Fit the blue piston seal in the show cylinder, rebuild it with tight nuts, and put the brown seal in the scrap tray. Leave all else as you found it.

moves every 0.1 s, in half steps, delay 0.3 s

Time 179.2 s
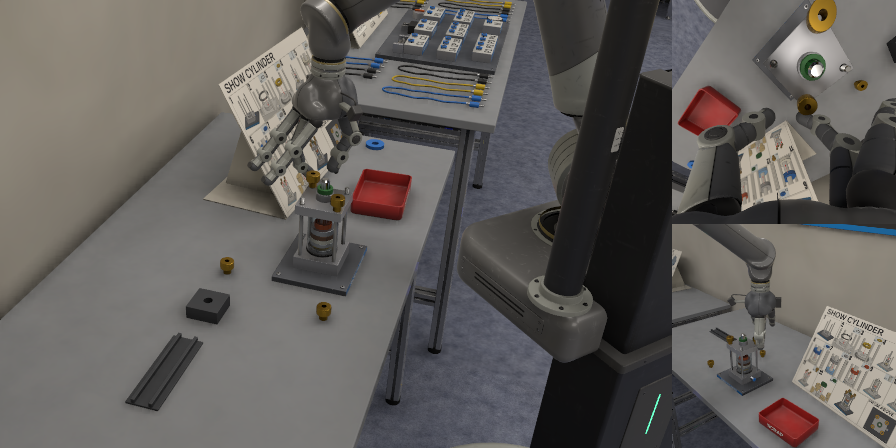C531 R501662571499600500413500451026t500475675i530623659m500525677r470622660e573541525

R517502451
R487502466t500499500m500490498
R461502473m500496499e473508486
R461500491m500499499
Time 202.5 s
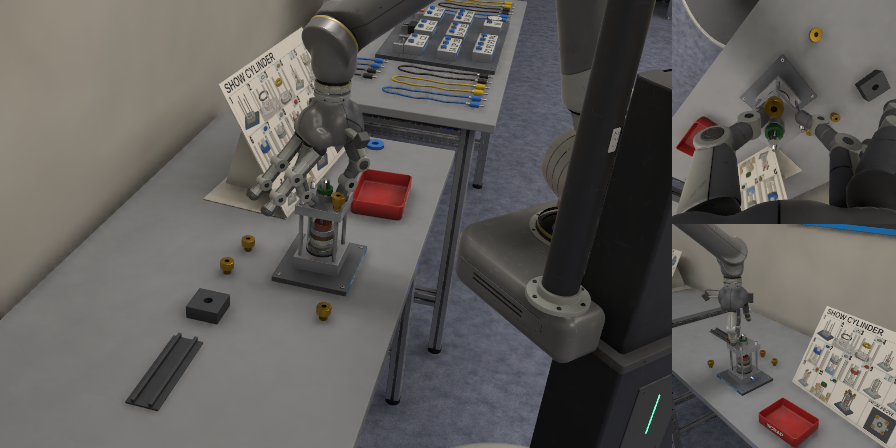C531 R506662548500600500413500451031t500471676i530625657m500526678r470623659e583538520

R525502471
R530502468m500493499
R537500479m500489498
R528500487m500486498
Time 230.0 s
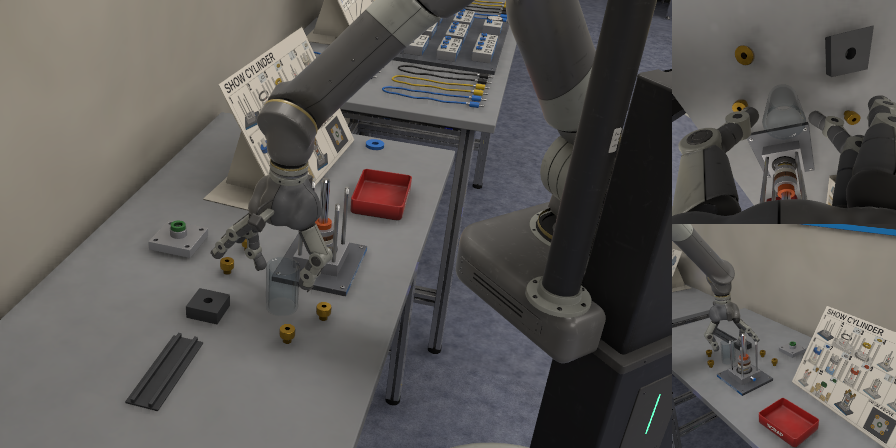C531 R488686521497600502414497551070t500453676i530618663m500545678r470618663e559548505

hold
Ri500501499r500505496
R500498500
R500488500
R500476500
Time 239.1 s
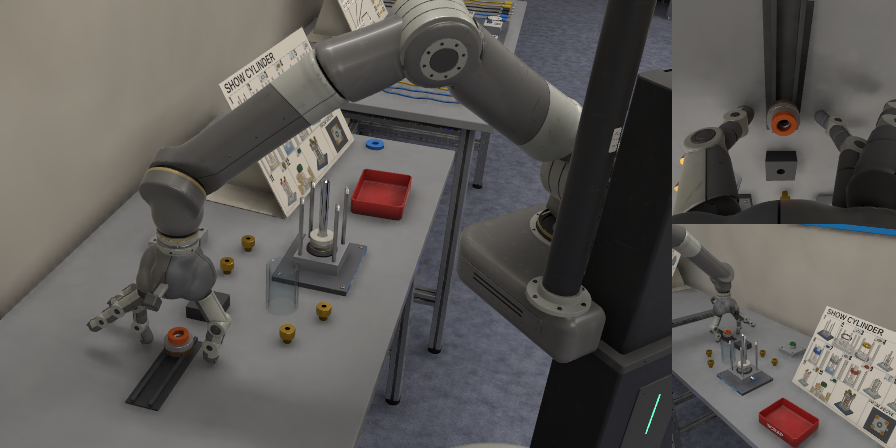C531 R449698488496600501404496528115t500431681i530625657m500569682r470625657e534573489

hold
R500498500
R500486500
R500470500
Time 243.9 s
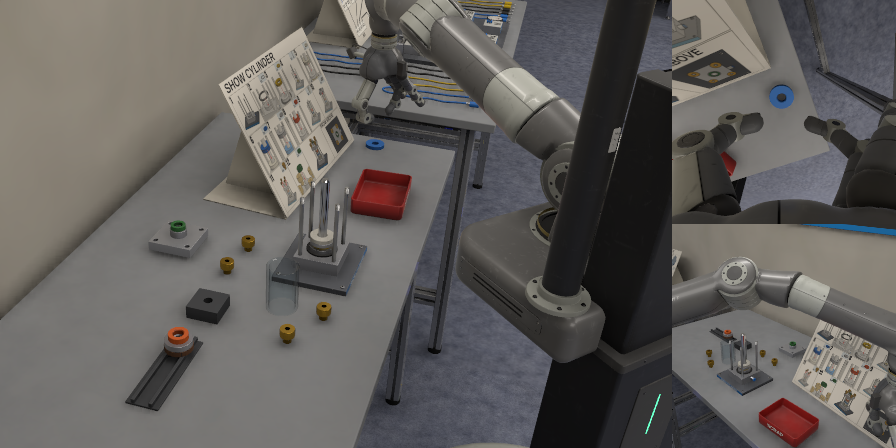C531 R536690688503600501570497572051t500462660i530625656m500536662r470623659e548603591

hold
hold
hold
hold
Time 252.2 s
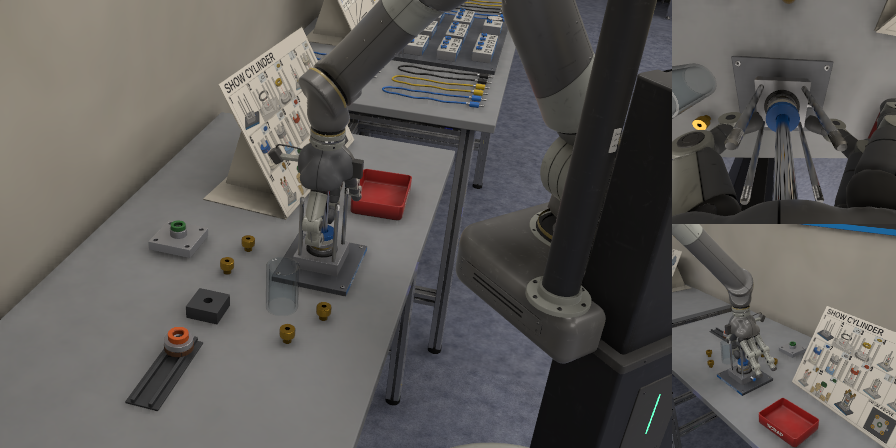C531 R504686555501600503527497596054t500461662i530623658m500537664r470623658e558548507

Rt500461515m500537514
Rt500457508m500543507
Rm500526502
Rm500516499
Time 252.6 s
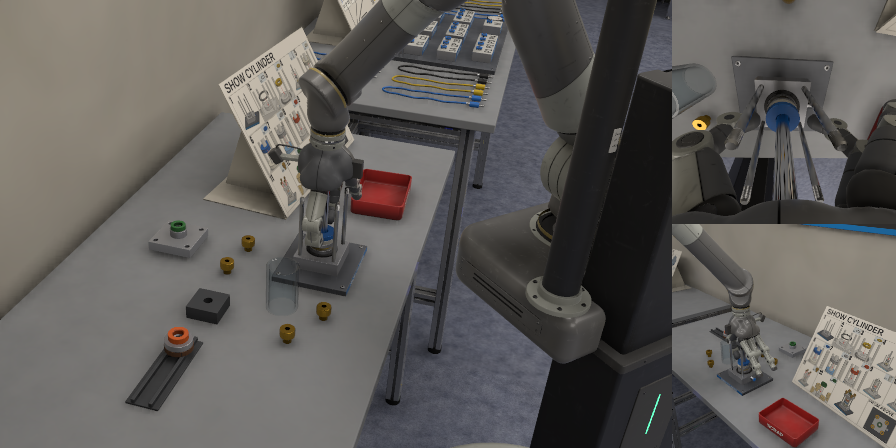C531 R504686555501600503527497596082t500447672i530625657m500553675r470624657e558548507

Rt500493498
Rt500496499
hold
R500488500
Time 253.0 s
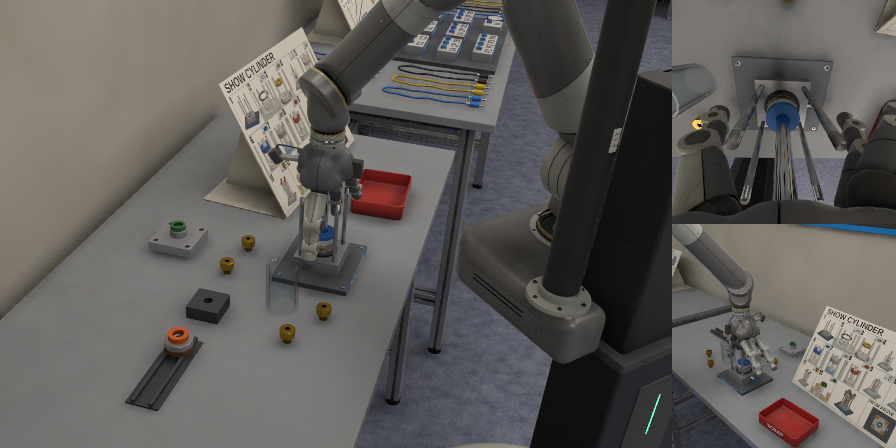C531 R504686555501600503527497596152t500411676i530625657m500589678r470624657e558548507

R500470500
R500444500e537480496
R500422500500498500500e555474500
R500404500e568470511
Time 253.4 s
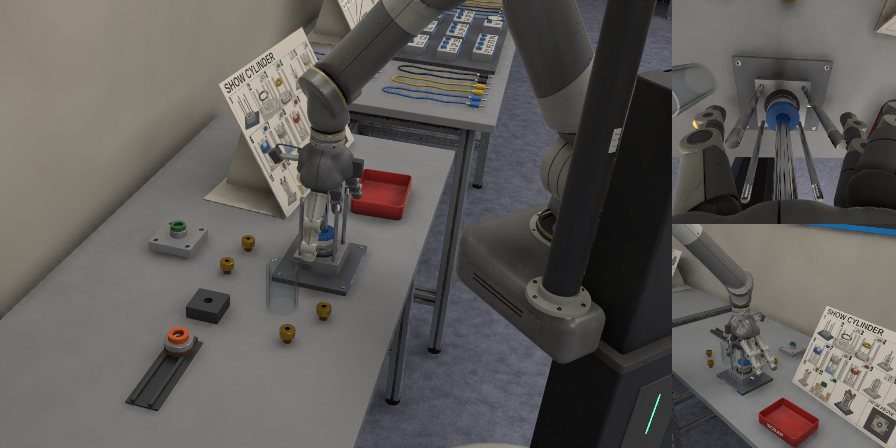C531 R504683555501600503527497596152t500407676i530625657m500591678r470624657e561547507

R500392500e576470520
R487398483499492497500t500509500m500491500e560478517
R463422455499478497500t500513500m500488500e528492504
R443452433501466498500t500512500m500489500e496502486
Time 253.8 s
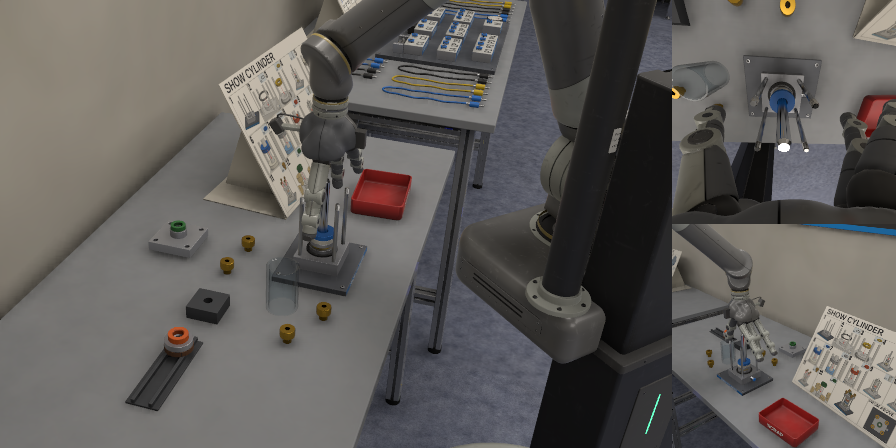C531 R504662555500600503527497596152t500407676i530625657m500591678r470624657e576540510

R432478421501460498500t500510499m500490499e472510471
R430494416501456498500t500508500m500490500e459516465
R432502417500454500500t500507500m500489500e459520466
R433506419500452500500t500506500m500489500
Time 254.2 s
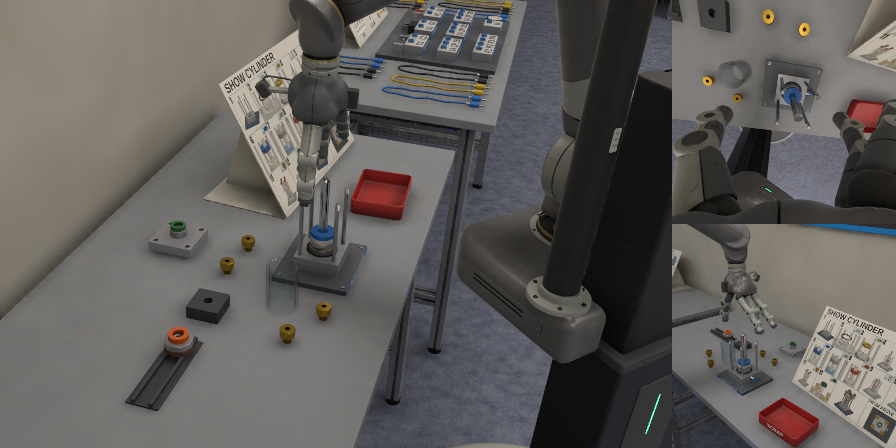C531 R495650544500600503508497600135t500420676i530625657m500578679r470624657e577540508

R434508422499450502500t500506500m500489500
R434512422497450501500t500507500m500489500
R436518423497450501500t500508500m500489500
R437524425499450502500t500509500m500489500
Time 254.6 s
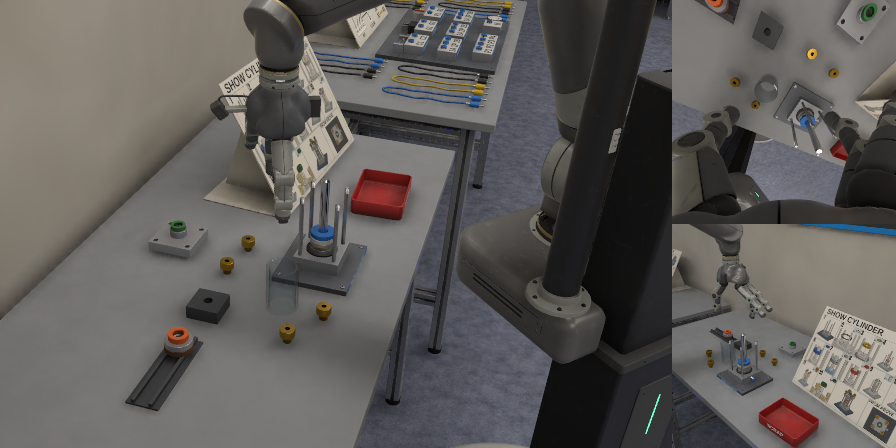C531 R480651526500600504472496596114t500428676i530625657m500564678r470624657e568545500

R437528425499450502500t500509500m500489500
R438536428499450502500t500509500m500488500
R442548431499452502500t500509500m500490500e450540472
R448562437499454502500t500509500m500495500
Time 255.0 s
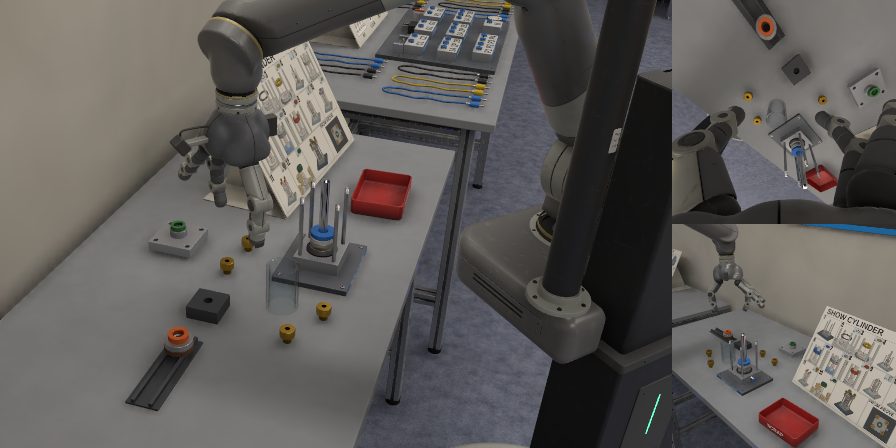C531 R464656507498600503434497575089t500437676i530625657m500550678r470624657e557552495

R454574444499456504500t500509500m500496500
R463580460499462504500t500511500
R477580475499468502500t500511500
R488568485499476502500t500502499i500499501m500495499r500499501
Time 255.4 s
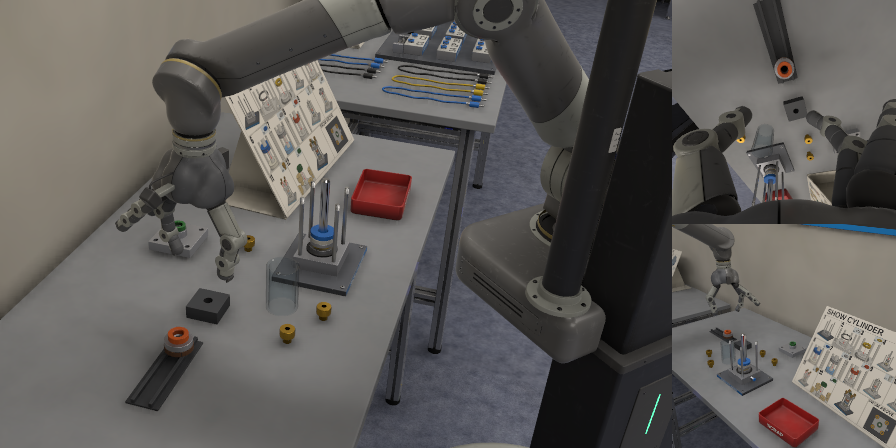C531 R453668494498600502413497550072t500446676i530625657m500541678r470624657e545562490

R496548494499486504500t500502500i500500499m500500499r500501500
R499528502499494504500t500502499i500499500m500498499
R500510500499498502500t500507499i500497503m500494499r500496503
Rt500501500i500501499m500500501r500499501
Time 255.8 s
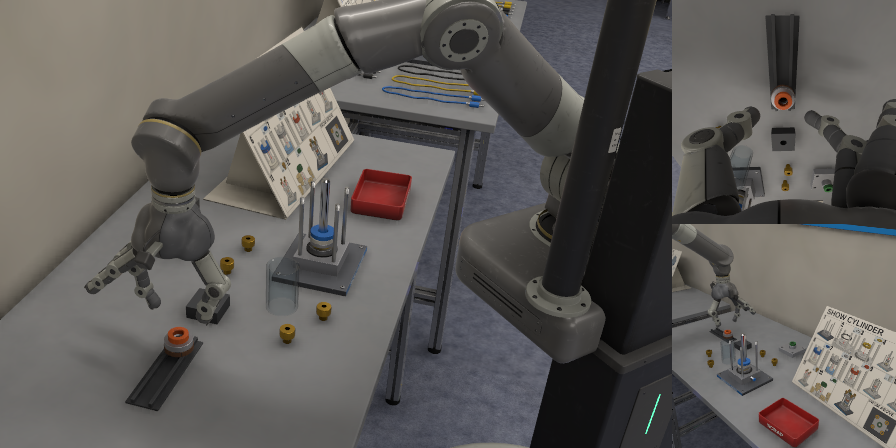C531 R449685488497600502404497529060t500454676i530624658m500537678r470624657e538568489

Rt500502500m500503501
Ri500501499
Ri500505496r500501499
Ri500505496
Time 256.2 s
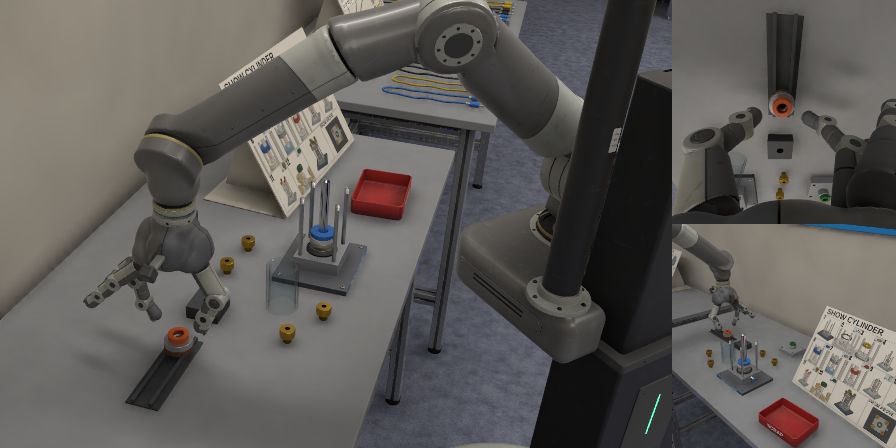C531 R449686488496600501404496528055t500458676i530623658m500536678r470623658e538569489

hold
hold
R501522503
R501542503
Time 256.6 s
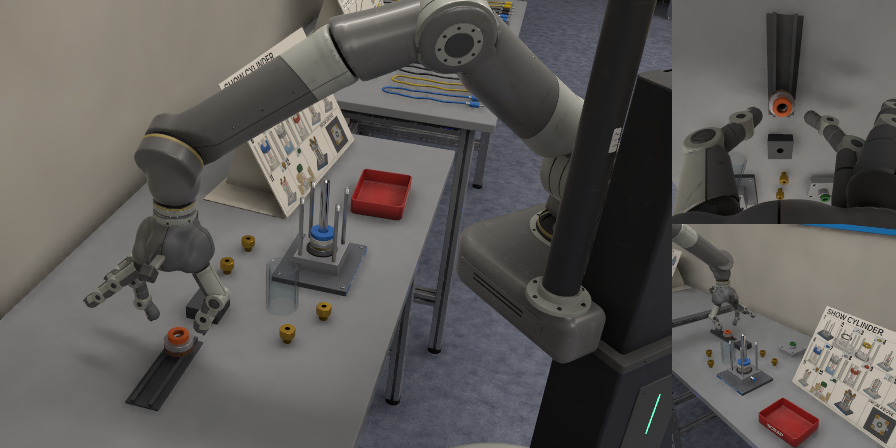C531 R449686488496600501404496528058t500458676i530625657m500539678r470625657e538569489

R500548500
R500538500t500504500i500501499m500496500
R502520501t500505500m500495500
Rm500495500
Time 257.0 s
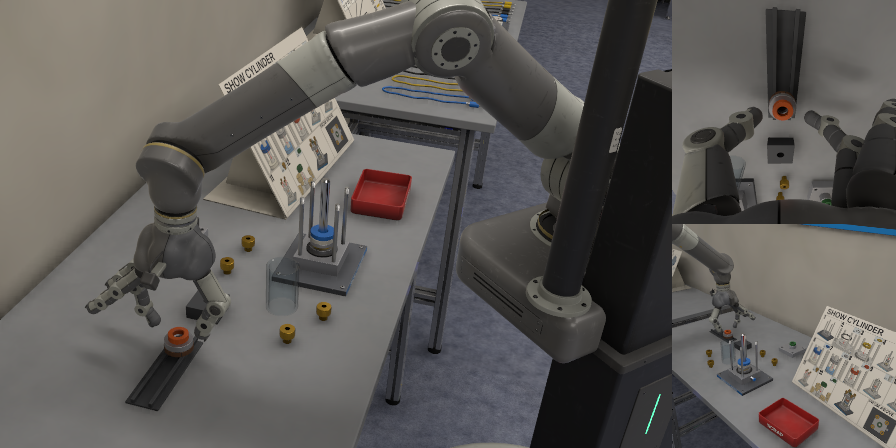C531 R449692488496600501404496528058t500458676i530624658m500539678r470625657e535572489

R500500500t500505500m500495500
Rt500505500m500495500
Rt500505500m500495500
Rt500505500m500495500
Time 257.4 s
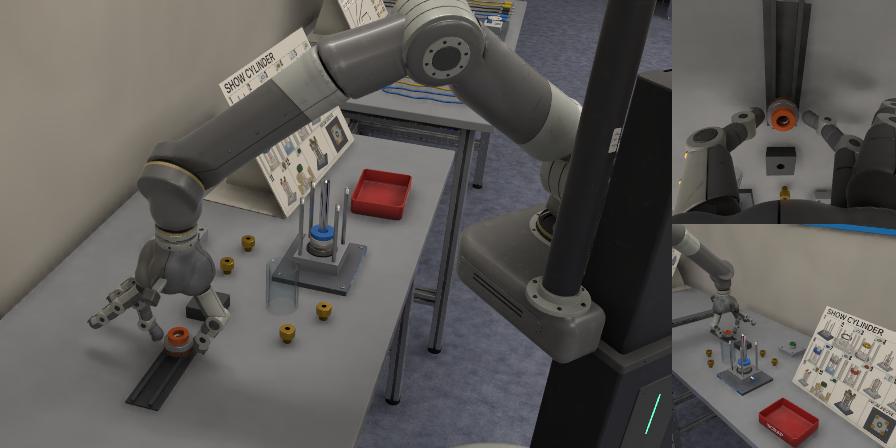C531 R449696488496600501404496528049t500462676i530623659m500534678r470625657e534573489

Rt500501500m500498499
Rt500504499i500500499m500492498r500497503
Rt500509497i500497503m500485495r500493506
Rt500512497i500493506m500482495r500493506
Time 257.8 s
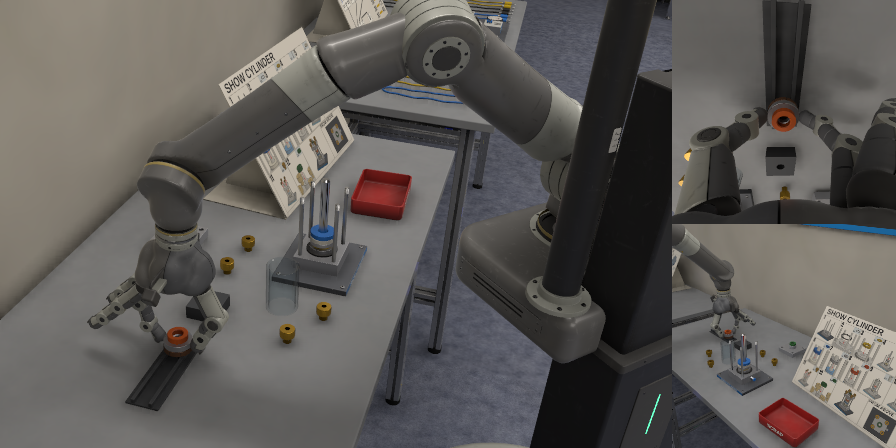C531 R449696488496600501404496528042t500466676i530623659m500531678r470625657e534573489

Rt500511497i500492506m500483495r500492506
Rt500512497i500492506m500482495r500492506
Ri500493505r500492506
Ri500493504r500492505
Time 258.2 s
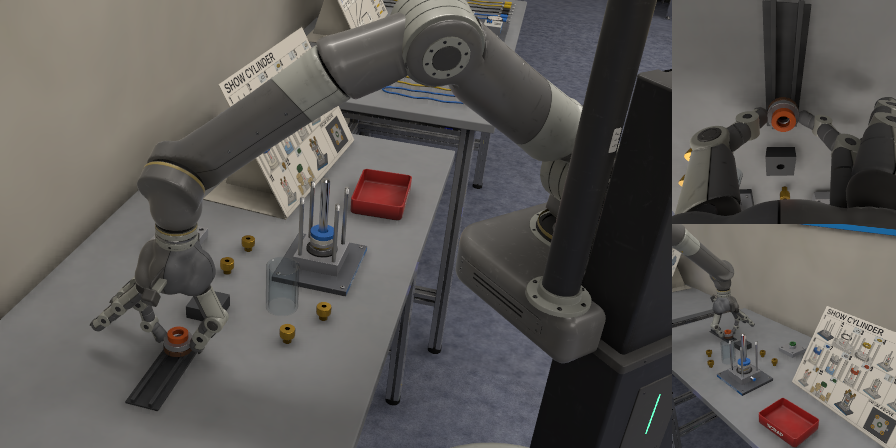C531 R449696488496600501404496528039t500467676i530616665m500529678r470618663e534573489

R500498500i500495503r500492505
R500492500i500495503r500492505
R500484500i500494503r500492505
R500480500
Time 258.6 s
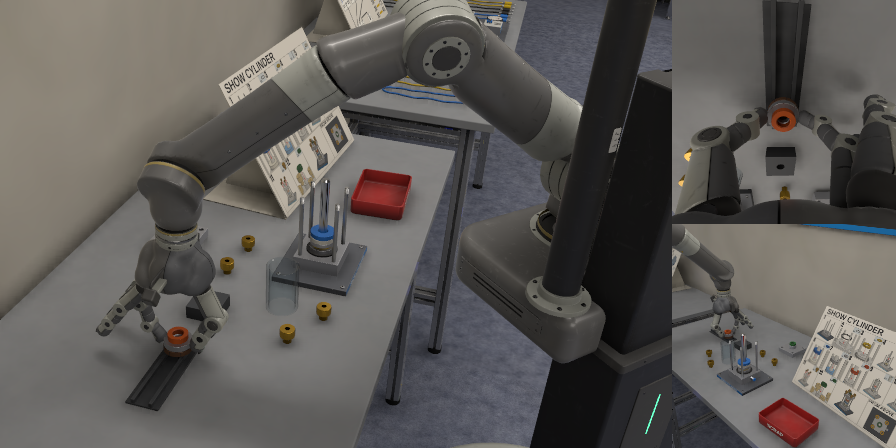C531 R449696488496600501404496528039t500467676i530607671m500529678r470608670e534573489

R502476501
R503460503i500495502r500498501e515484499
R504438506e525474502
R512414515i500495502e536460513
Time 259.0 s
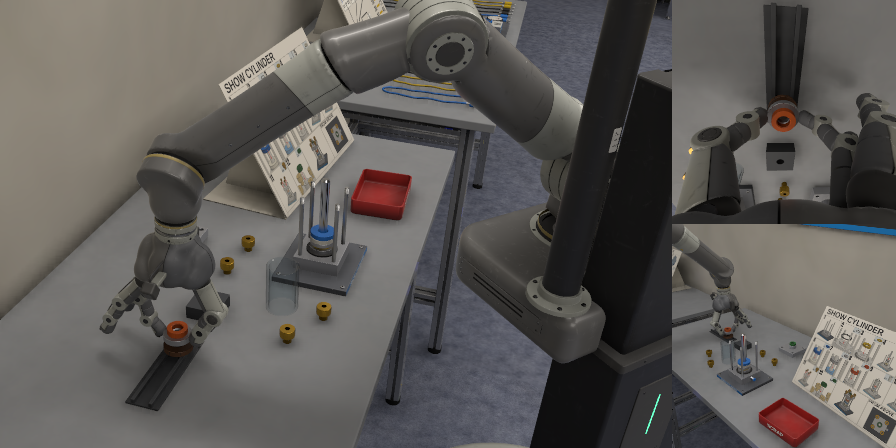C531 R449692488496600501404496528039t500467676i530601674m500529678r470600674e536571489

R524398528e546448520
R539398545
R551408560
R561422574
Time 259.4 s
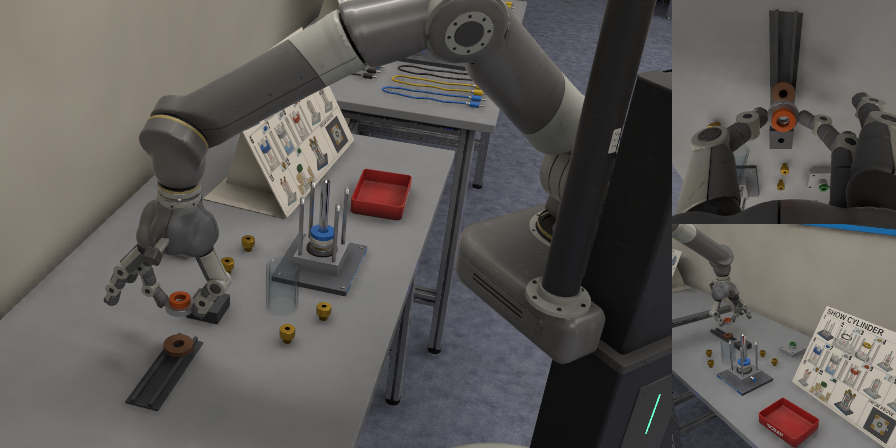C531 R452674492496600501404495528039t500467676i530596676m500529678r470599675e544562491

R570436584
R576450590
R578462593
R579474595
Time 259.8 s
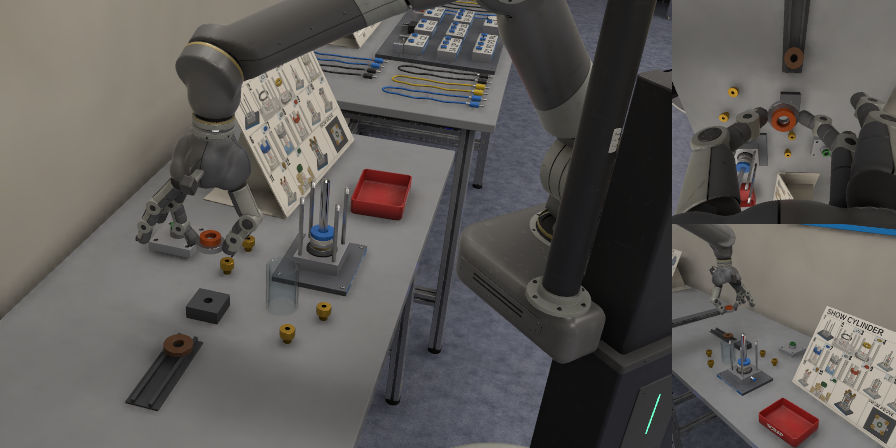C531 R467655510495600501404495528039t500467676i530595676m500529678r470599675e559549501

R580482598
R582488599501498498500
R581492596
R578496593
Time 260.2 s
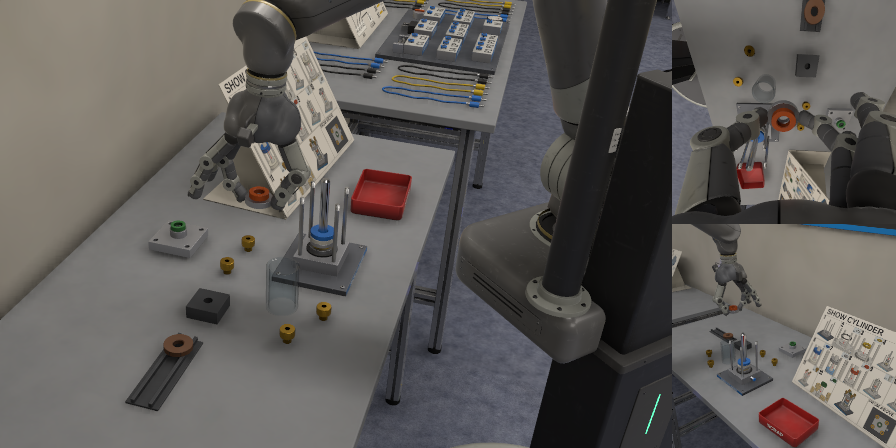C531 R482650528495600501404495528039t500467676i530595676m500529678r470599675e574541511

R572502585
R555512566
R537520547
R519518524
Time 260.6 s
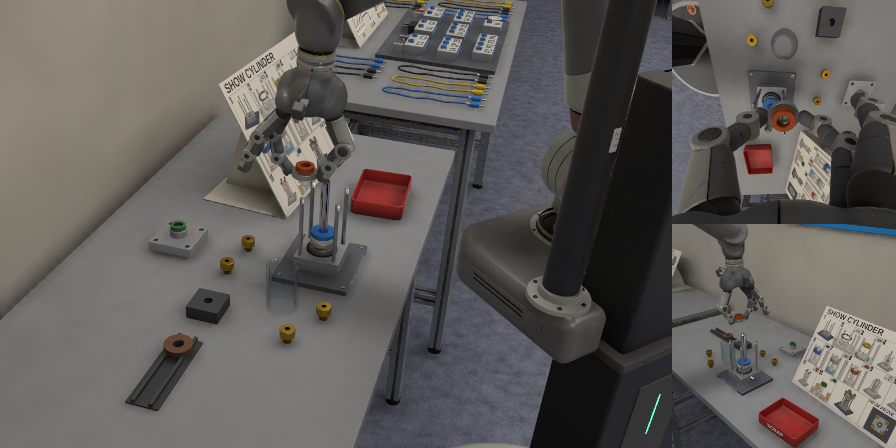C531 R499649548495600501404495527039t500467676i530595676m500529678r470599675e586537519

R506512506
R502506501501500498500
hold
hold
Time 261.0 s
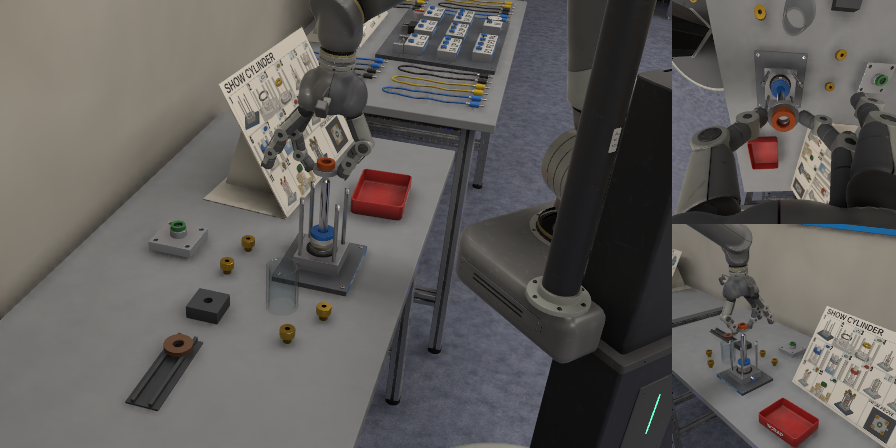C531 R504653554496600501404496527039t500467676i530595676m500529678r470599675e587537520

R500498500
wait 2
R501502498
R501508498
R500518500
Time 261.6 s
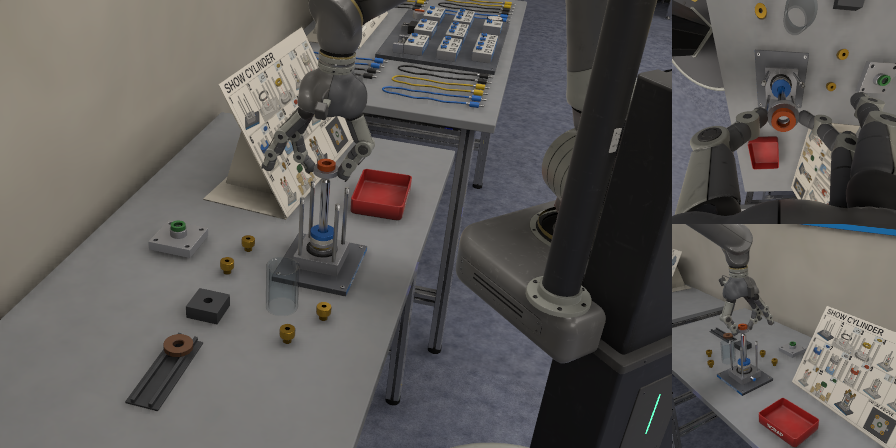C531 R504653554496600501404496527039t500467676i530595676m500529678r470599675e587537520

R500528500
R500538500e474506489
R500546500
R501558498
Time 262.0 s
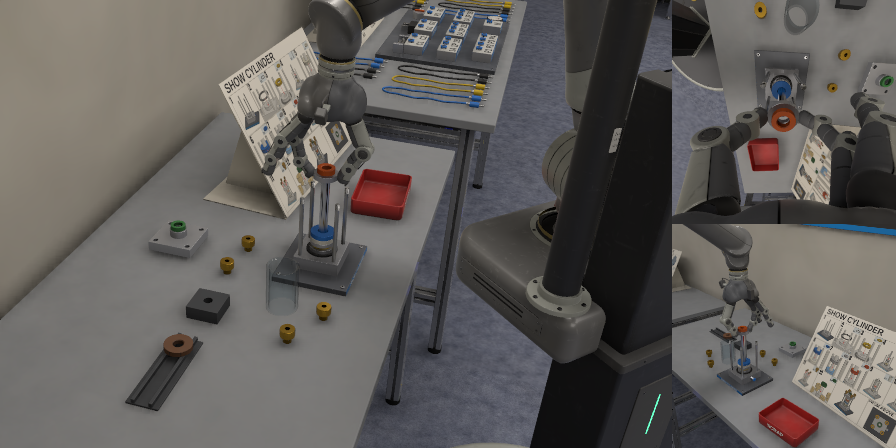C531 R504658554496600501404496527039t500467676i530595676m500529678r470599675e585538520

R501568503
R500572500
R500568500
R500554500
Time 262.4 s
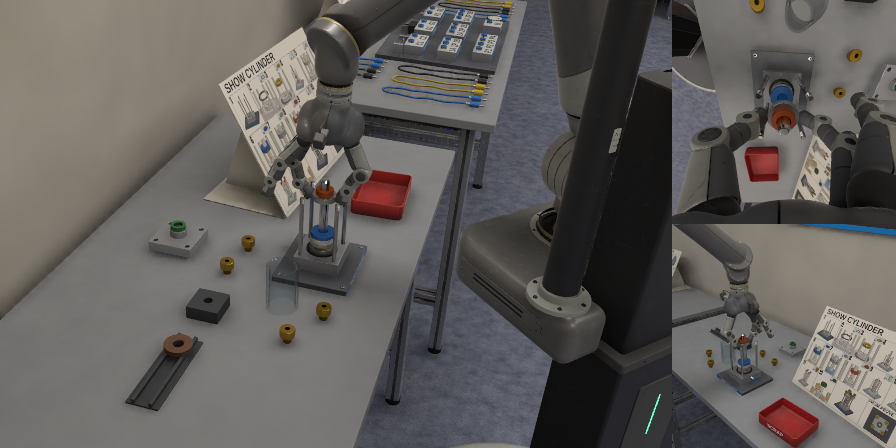C531 R504670554497600501404497527039t500467676i530595676m500529678r470599675e575540517

R502536501t500509498m500487497r500499500
R503516499t500503499m500495499
Rt500499500m500501500r500501500
R500500500t500498500m500502500r500501500
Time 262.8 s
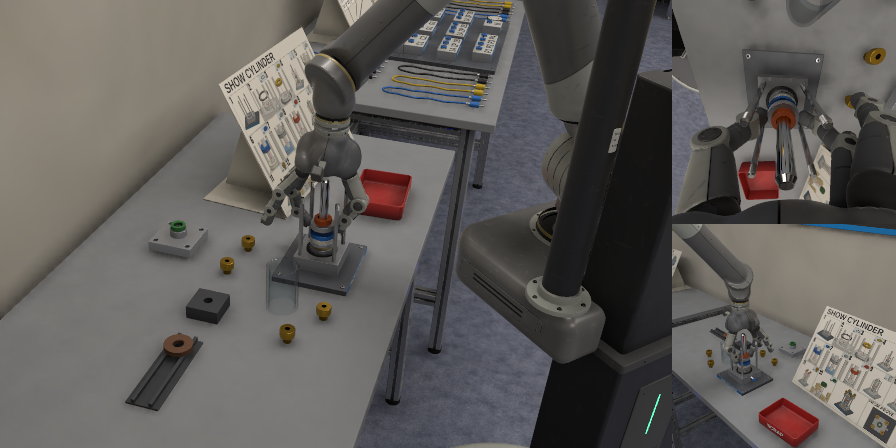C531 R504682554497600501404497527039t500467676i530595676m500529678r470599675e566543517

Rt500497500m500503500
Rt500496500m500504500
Rt500492500i500514493m500508500r500512493
Rt500495500i500520489r500514491
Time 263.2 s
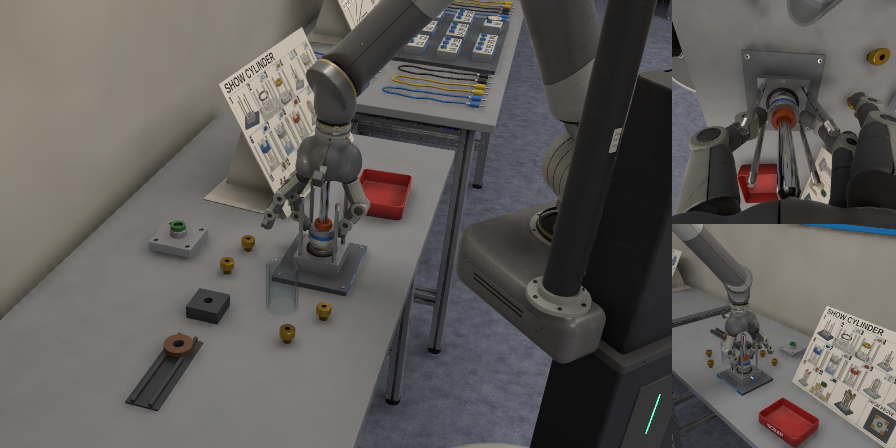C531 R504682554496600501404496527044t500465676i530595676m500532678r470599675e566543517

Ri500520488m500504500r500513491
Ri500515489r500511492
Ri500511491r500512490
Rr500510492
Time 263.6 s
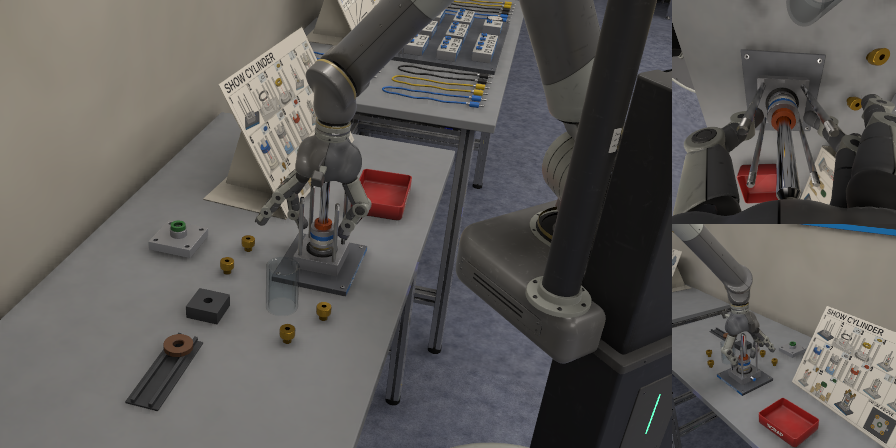C531 R504682554496600501404496527056t500459676i530613667m500539678r470611667e566543517

Ri500504496
Ri500502498
hold
R500496500
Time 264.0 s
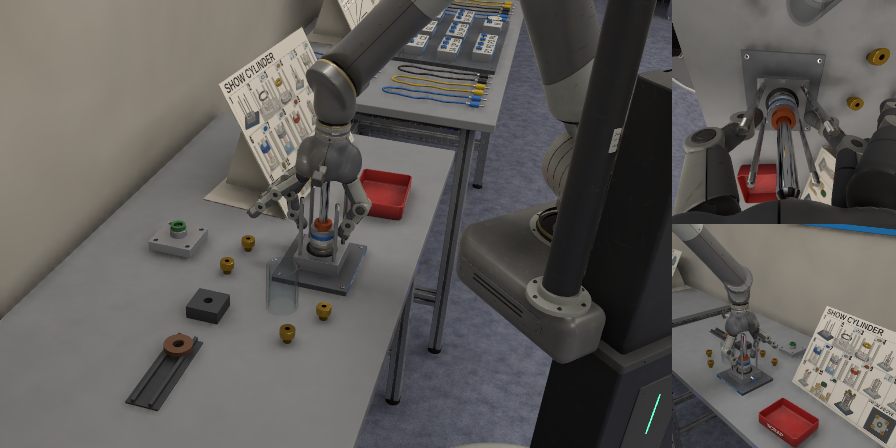C531 R504682554496600501404496527057t500459676i530623658m500539678r470625657e566543517

R500482500
R500462500i500501500
R500442500
R500426500
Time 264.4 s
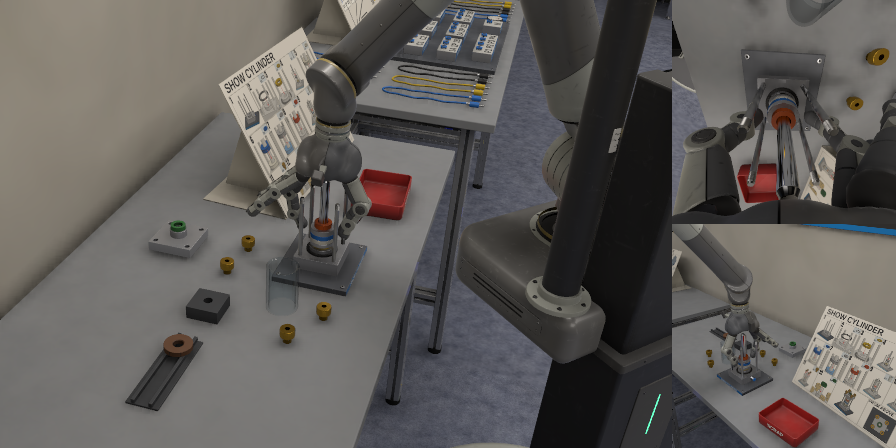C531 R504680554496600501404496527057t500459676i530624657m500539678r470625657e568543517

R500410500
R498406493t500496500m500504500
R480430459t500493500m500507500
R461462425
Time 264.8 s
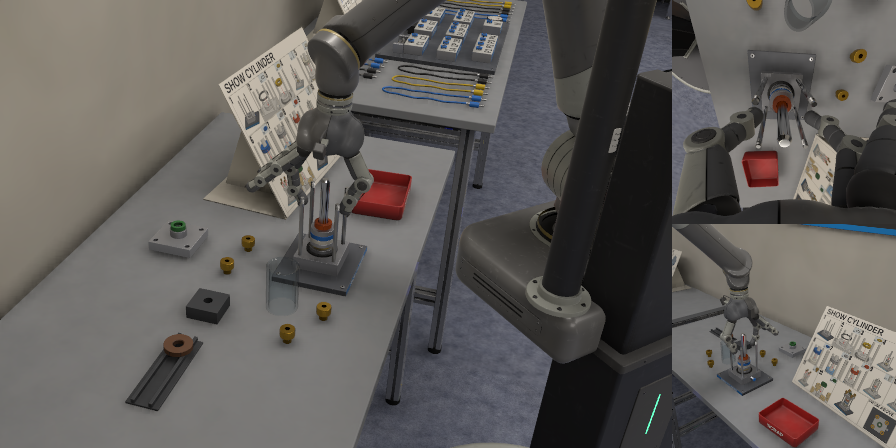C531 R503662554495600501404495527057t500459676i530625657m500539678r470625657e580539518

R449494404
R450518400e459510465
R454542408
R460560420498500499500
